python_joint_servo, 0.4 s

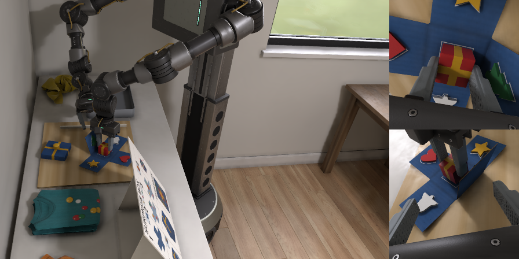R joints 55 40 -119 87 13 10 -126, 465 -130 88, 27 81 -52, 95 -31 0, 97. L joints 64 -14 -114 42 -61 -5 -9, 498 -30 47, 0 0 -100, 35 -94 0, 39. Torso joints 912. Base. Camera 1304 975 1040, -68 -48 -56, -65 75 14
right.servo_j([0.953, 0.696, -2.074, 1.523, 0.232, 0.171, -2.197])
right.gripper.move(0.097)
left.servo_j([1.119, -0.250, -1.982, 0.741, -1.062, -0.094, -0.151])
left.gripper.move(0.039)
torso.move(0.912)
base.move(0.000, 0.000, 0.000)

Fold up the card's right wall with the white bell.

right.servo_j([0.765, 0.712, -2.004, 1.696, 0.428, -0.221, -2.239])
left.servo_j([1.119, -0.250, -1.981, 0.743, -1.062, -0.095, -0.151])
left.gripper.move(0.033)
